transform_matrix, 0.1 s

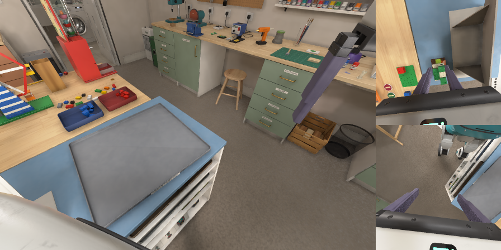R 410 -163 1188, 0 0 -100, 0 100 0, 128. L -3 772 1030, 0 0 -100, -43 -90 0, 42. Base. Head 20 45. Camera 147 28 1368, 66 24 -71, 34 -94 0
right matrix: -1.000 0.000 0.000 0.410 0.000 1.000 -0.001 -0.163 0.000 -0.001 -1.000 1.188; gripper: 0.128
left matrix: 0.902 -0.433 0.001 -0.003 -0.433 -0.902 0.002 0.772 0.000 -0.002 -1.000 1.030; gripper: 0.042
base: 0.000 0.000 0.000
head: 0.348 0.787

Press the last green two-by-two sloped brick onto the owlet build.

right matrix: -1.000 0.000 0.000 0.410 0.000 1.000 0.000 -0.163 0.000 0.000 -1.000 1.188
left matrix: 0.902 -0.432 0.001 0.011 -0.432 -0.902 0.002 0.770 0.000 -0.003 -1.000 1.050; gripper: 0.082
head: 0.345 0.786
